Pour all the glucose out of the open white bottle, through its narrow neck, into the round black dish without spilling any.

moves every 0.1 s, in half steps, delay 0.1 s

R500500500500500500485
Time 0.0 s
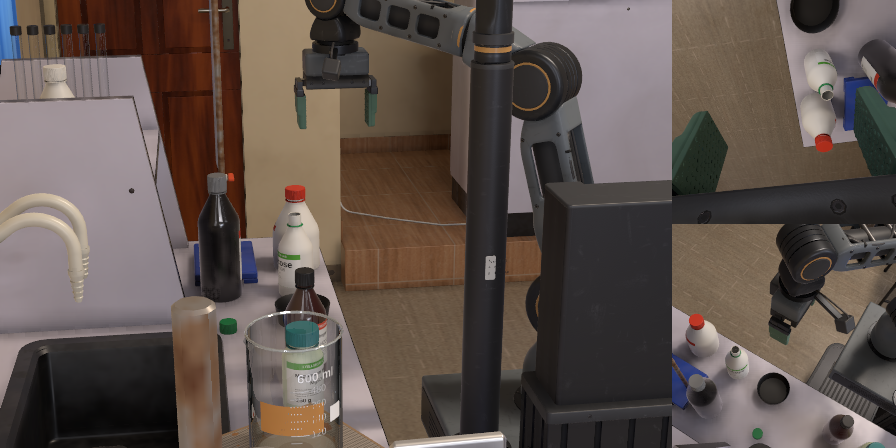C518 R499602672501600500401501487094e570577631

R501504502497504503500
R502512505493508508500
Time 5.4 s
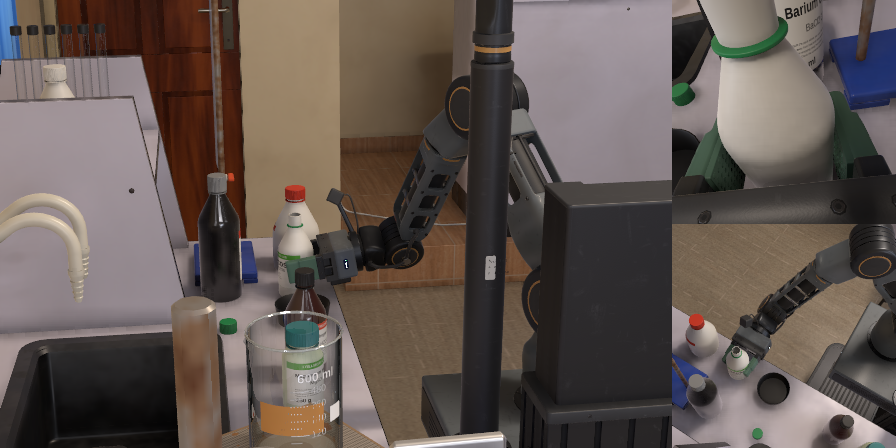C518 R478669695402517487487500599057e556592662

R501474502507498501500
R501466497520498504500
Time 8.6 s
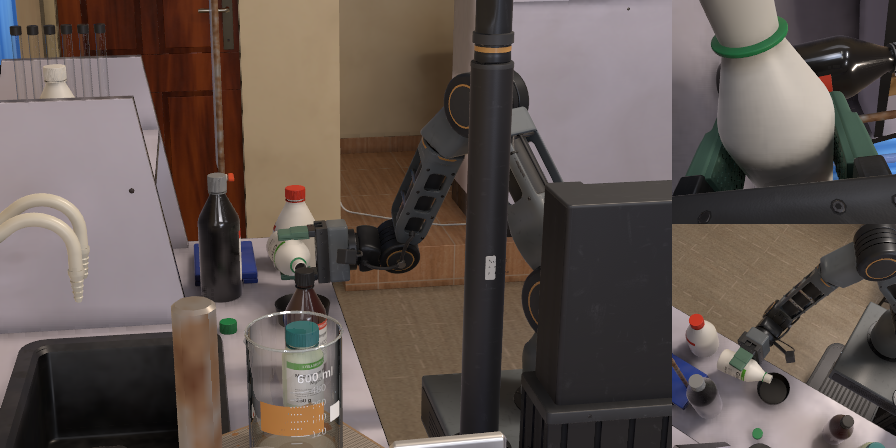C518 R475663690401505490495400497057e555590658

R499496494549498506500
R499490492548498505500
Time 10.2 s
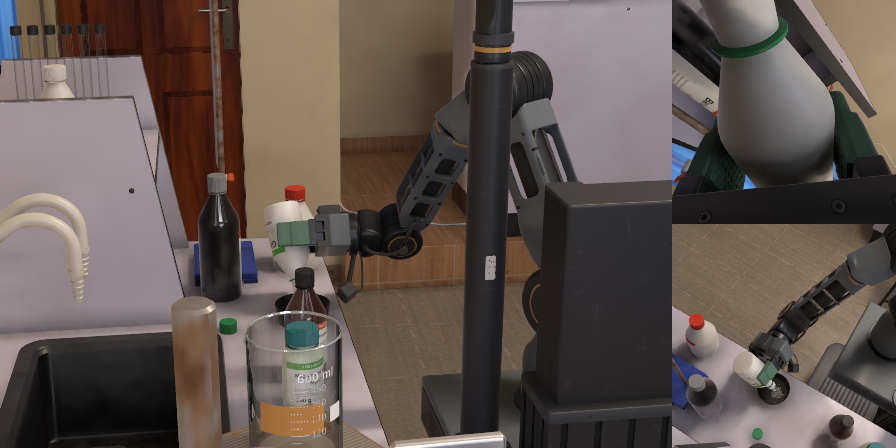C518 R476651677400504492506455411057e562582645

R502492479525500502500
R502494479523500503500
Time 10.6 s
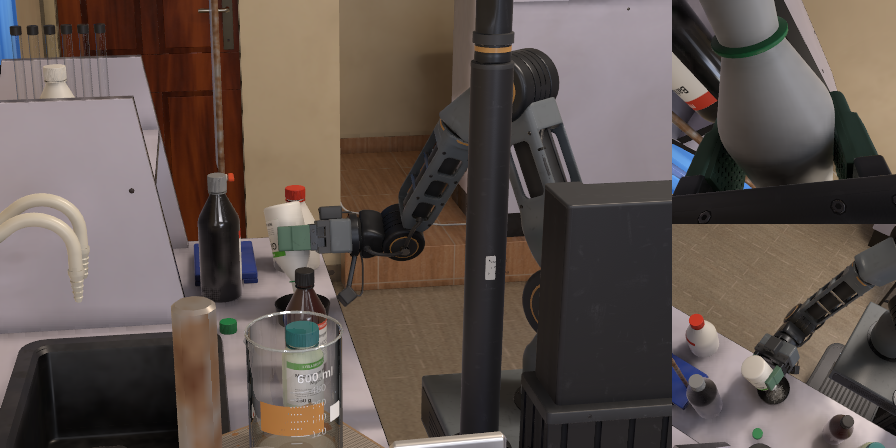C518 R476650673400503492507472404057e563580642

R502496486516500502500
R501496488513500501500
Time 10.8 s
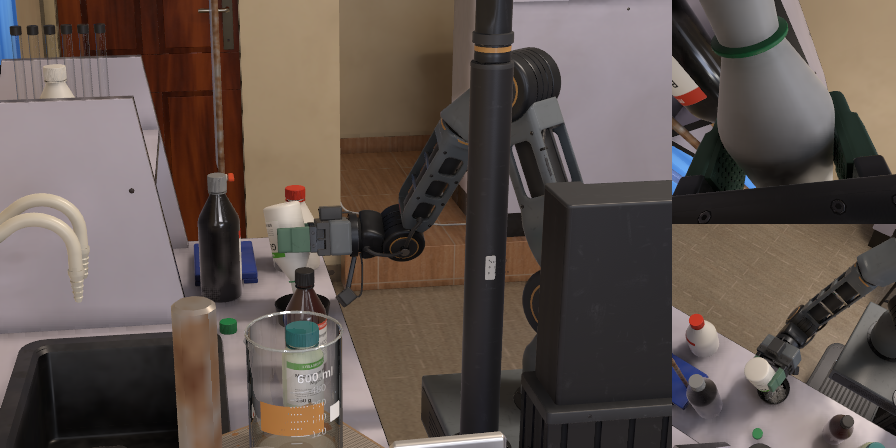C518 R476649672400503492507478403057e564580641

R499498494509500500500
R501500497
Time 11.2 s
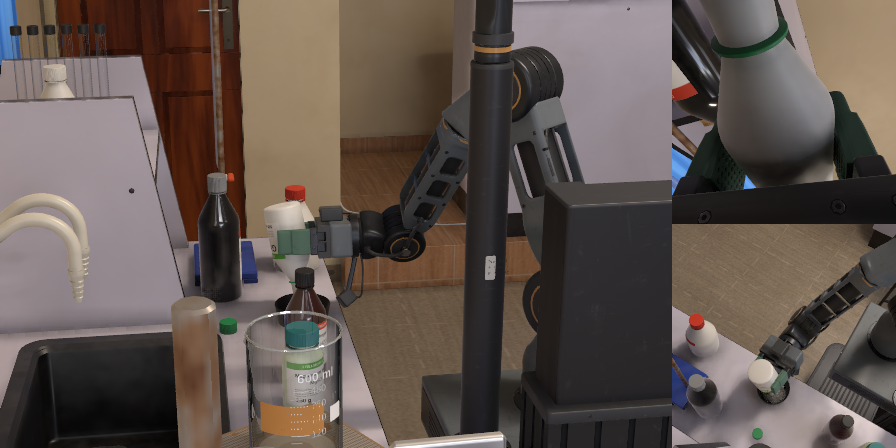C518 R476649671400504492507482402057e564579640

hold
hold
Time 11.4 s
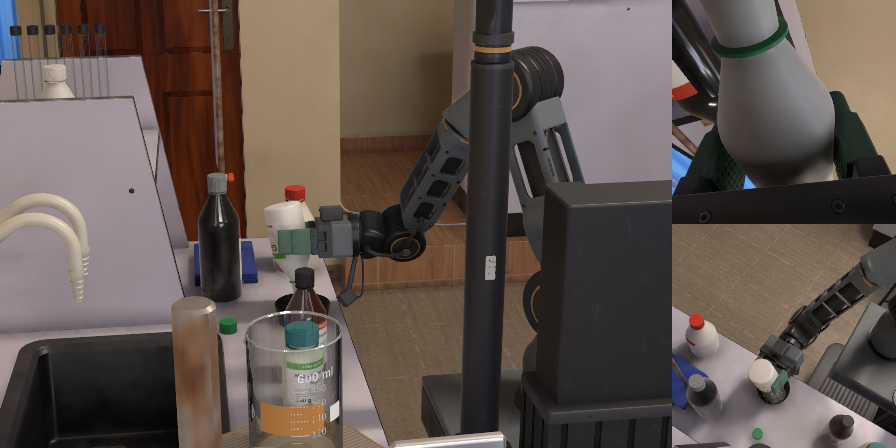C518 R476649671400504492507482402057e564579640

hold
R500502509491500500500
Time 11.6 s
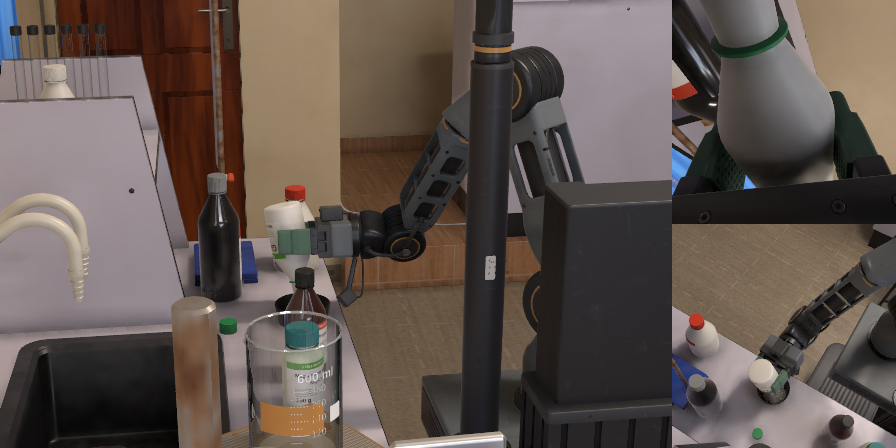C518 R476649671400504492507482402057e564579640

R498504521479500498500
R497508532463500497500
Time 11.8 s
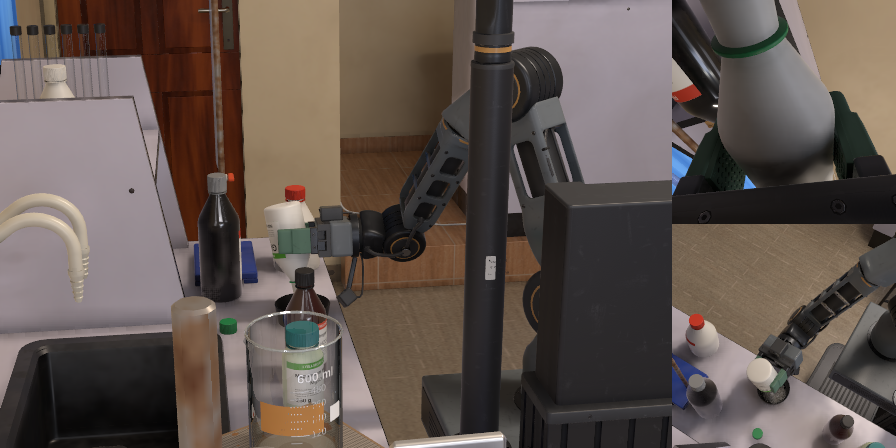C518 R476650673400504492507475404057e564580642

R497512541447500495500
R495518548438500493500
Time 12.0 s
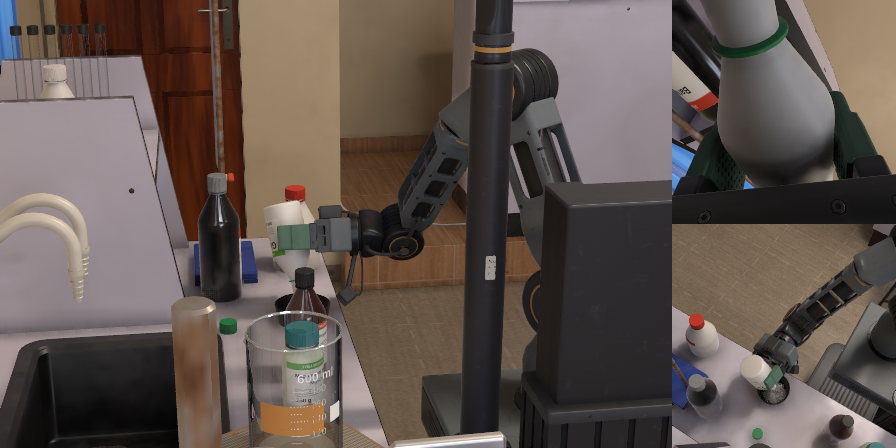C518 R476651677400504492506456410057e562581645

R495522548433502493500
R498530545431502492500
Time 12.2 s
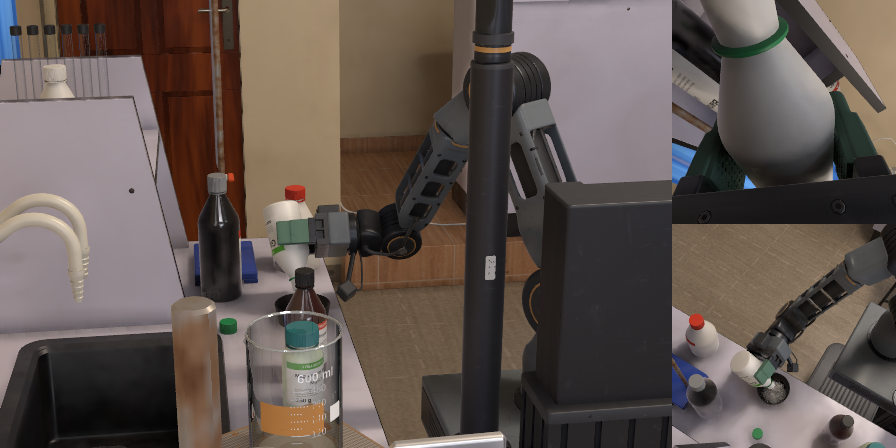C518 R475653683400504491504434425057e560584649

R499534538429502493500
R499536531427502493500
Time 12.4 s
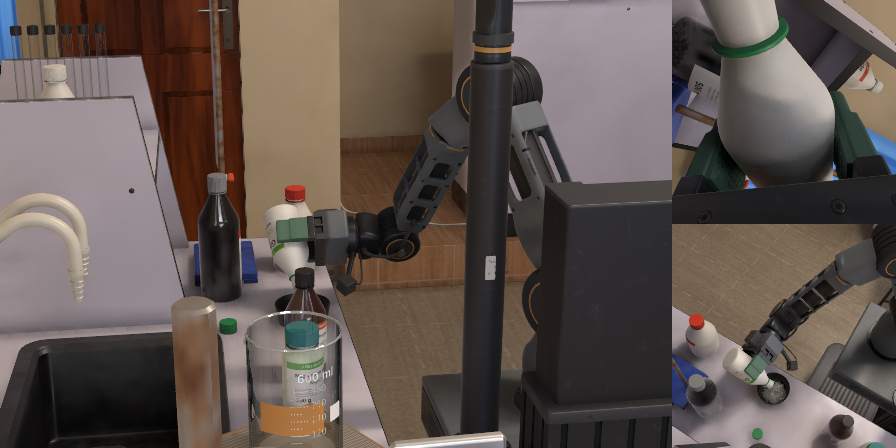C518 R475657687401505491501416445057e558586653

R499534522426502492500
R502526514423502491500
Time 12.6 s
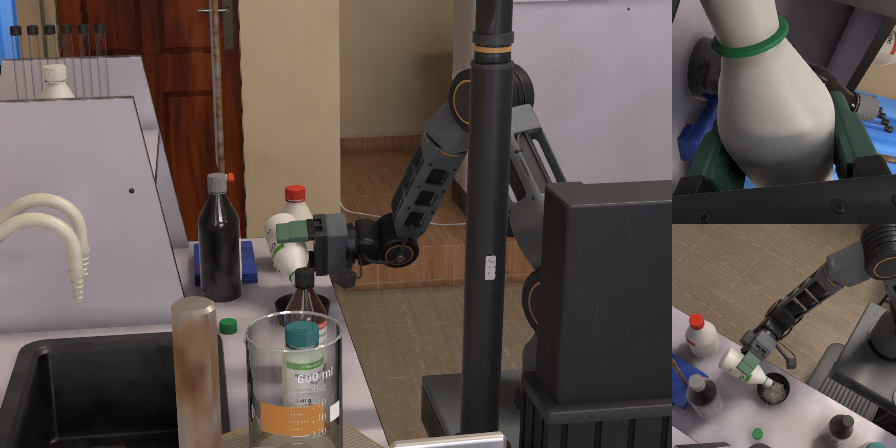C518 R475661690401505491498404471057e556589657

R503514507423502491500
R504502505422504491500
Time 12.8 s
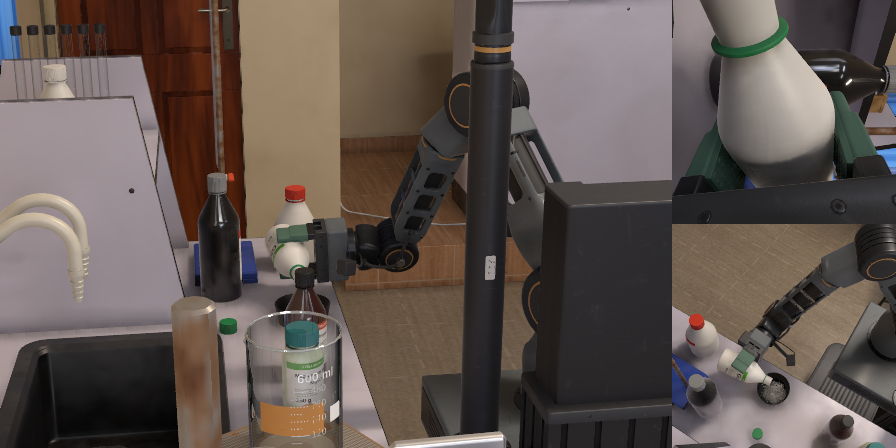C518 R475663690401506490494400500057e555590658

R503496503421504490500
R504492505422504487500
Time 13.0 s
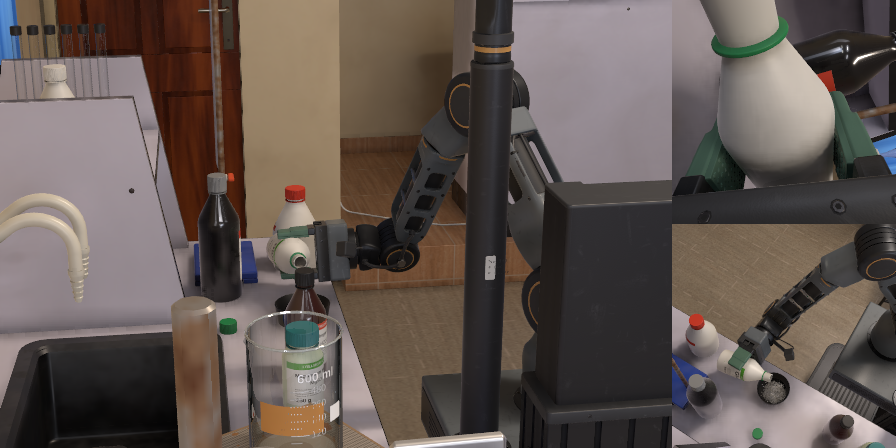C518 R476663691401507490491405531057e556589658

R506490508421504485500
R505490511421504485500
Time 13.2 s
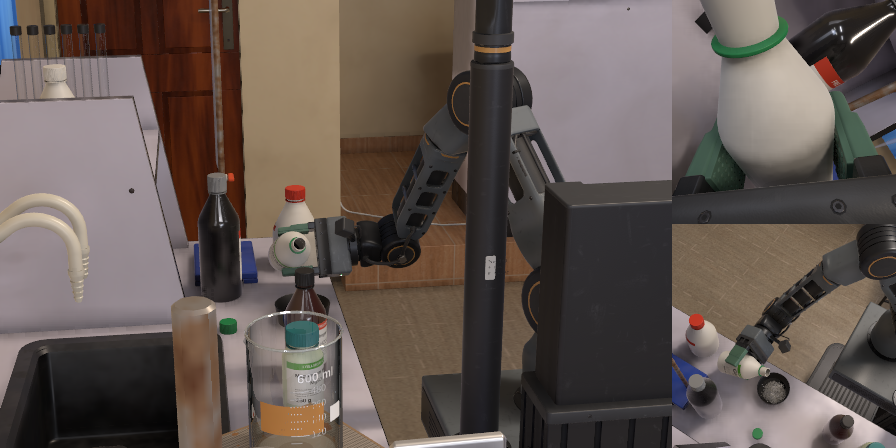C518 R476661692401509490486420558057e557588657

R505490511423504484500
R505496511423506484500
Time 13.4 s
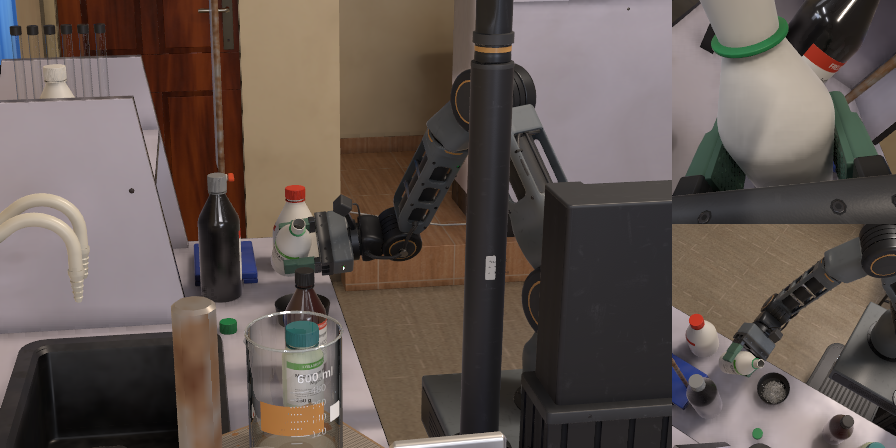C518 R477661693401512488484441579057e558588657

R507504510423508484500
R504520509432508485500
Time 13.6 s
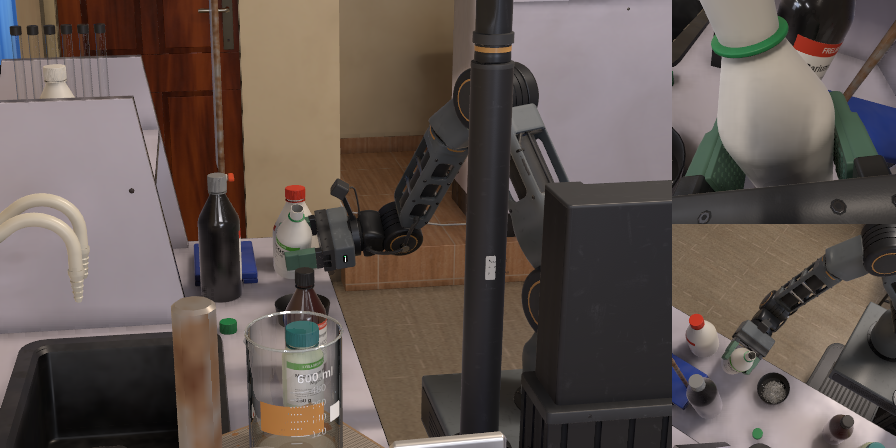C518 R477661694402514488483461590057e559588657

R503532507444508488500
R502534505464504492500
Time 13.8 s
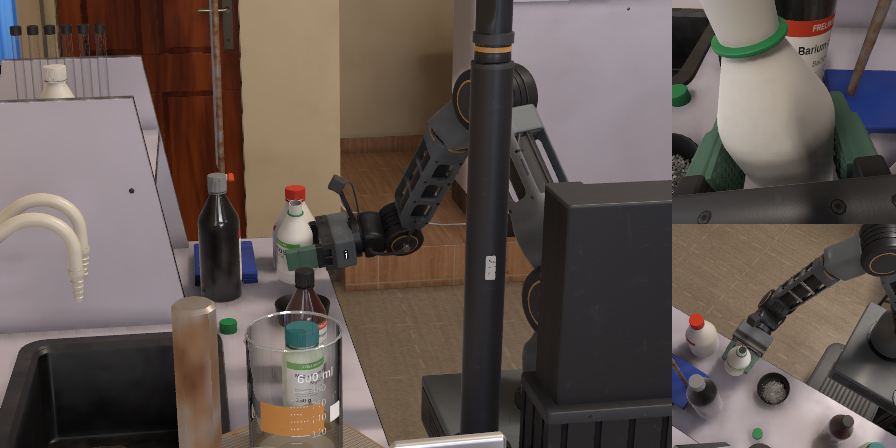C518 R478664695402516488486490598057e558589659

R502530504480502496500
R501522502490502498500
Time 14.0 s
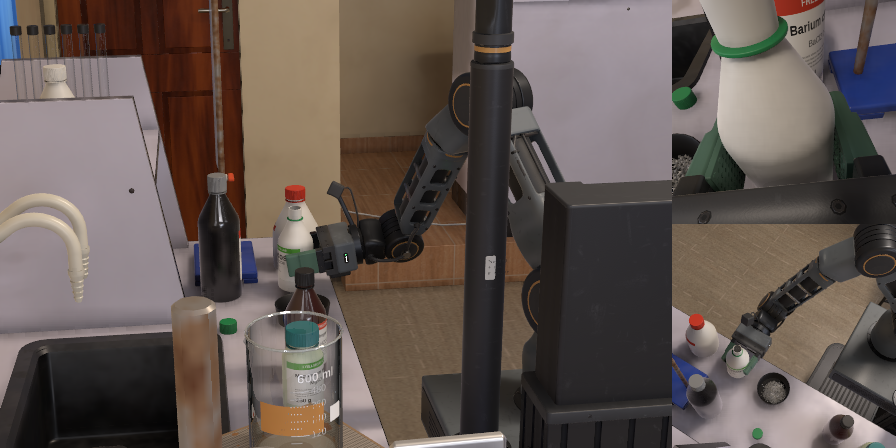C518 R478668695402517487486498599057e557591661

R500512500
R500508500
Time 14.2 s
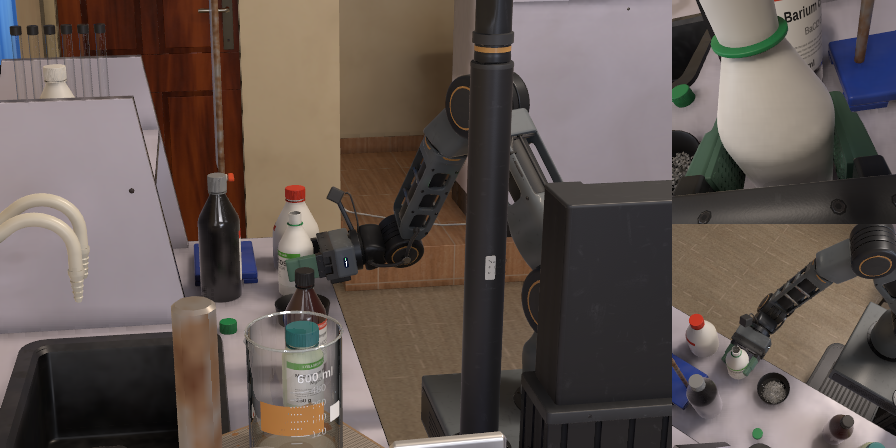C518 R478669695402517487487500599057e556591662

R500506500
hold
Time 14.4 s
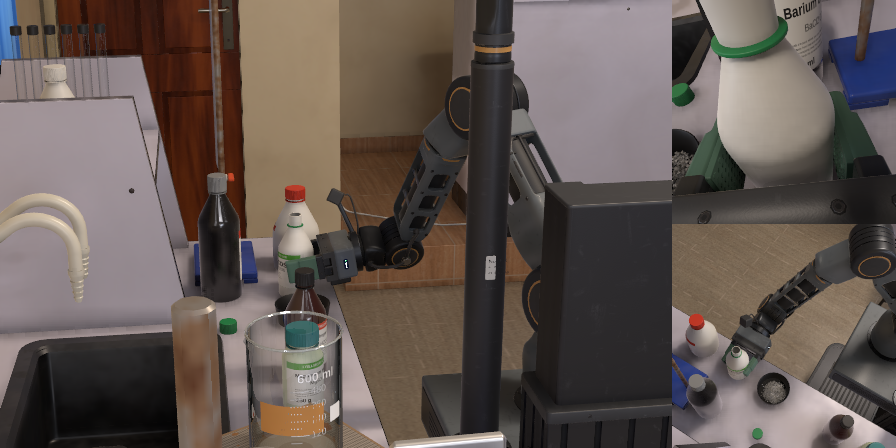C518 R478669695402517487487500599057e556592662

hold
R500504500502500499522
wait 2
R500502500500500500500
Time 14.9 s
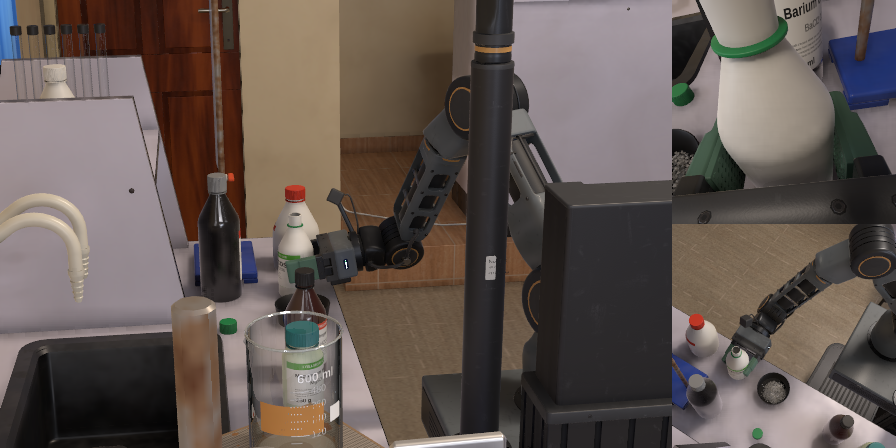C518 R478670695402517487487500599060e556592662

hold
hold
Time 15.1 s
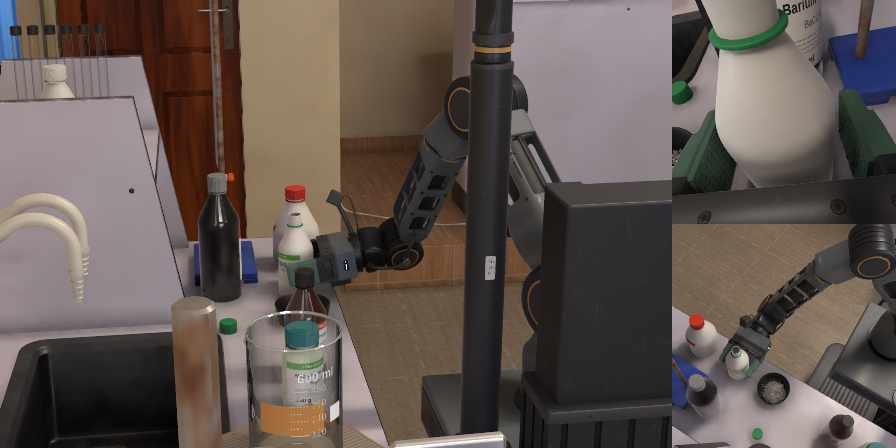C518 R478670695402517487487500599078e556592662

R507494501
R519486503
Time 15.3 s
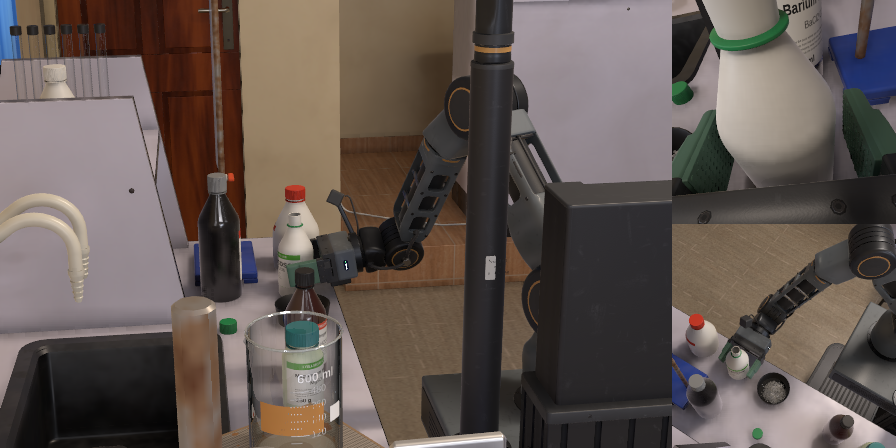C518 R478670695402517487487500599079e556591662

R536476506
R555466510500502500500
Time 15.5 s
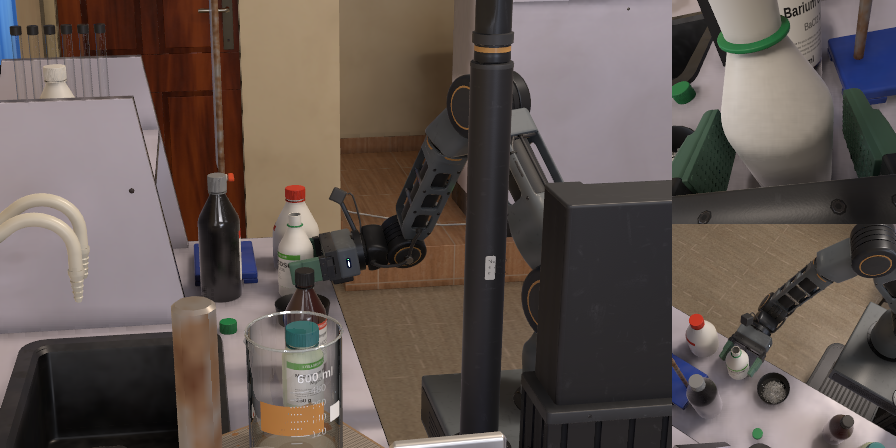C518 R481668696402517487487500599079e559590661

R569458513500504500500
R579454515500506500500
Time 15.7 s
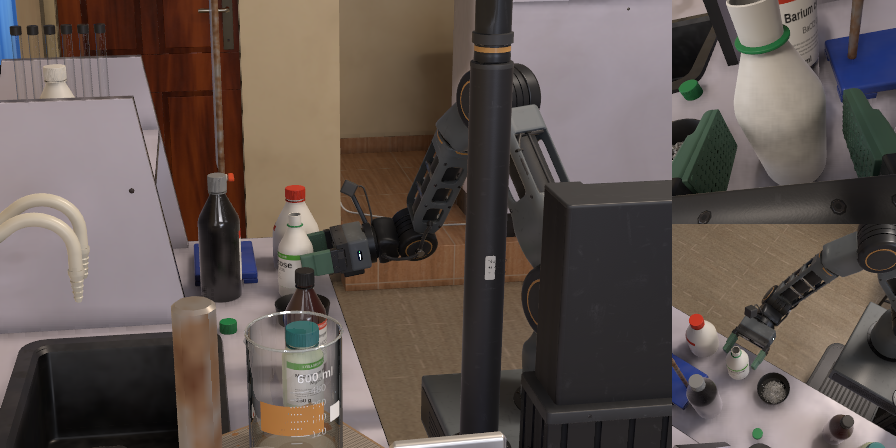C518 R488664697402517488488500599079e564586658

R584450517500504500515
R584450517500504500500
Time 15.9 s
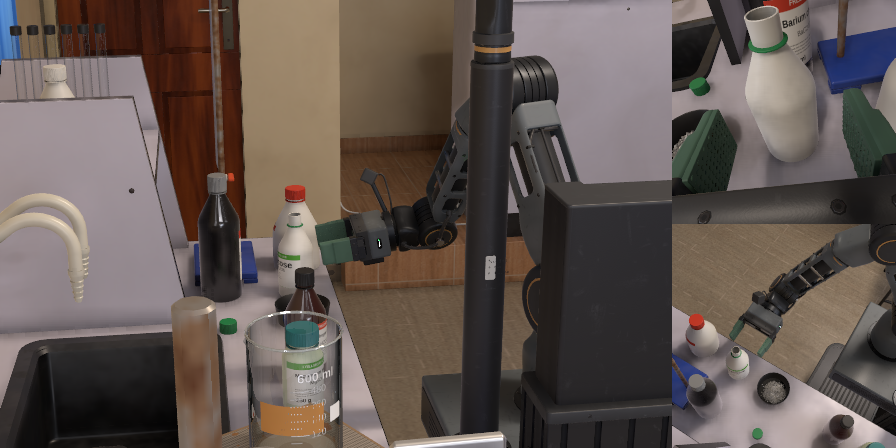C518 R497658699402517491491500600079e570583654

R573458515
R552470509
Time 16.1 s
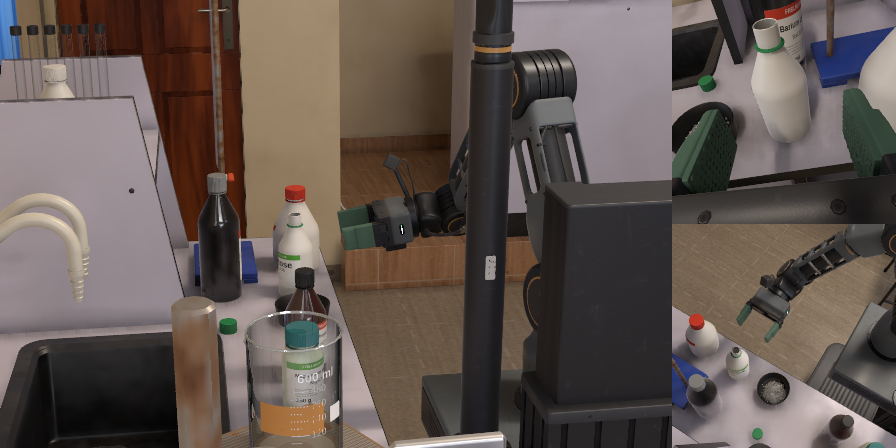C518 R506653701402517492492500600079e575581651

R531482506
R512492503
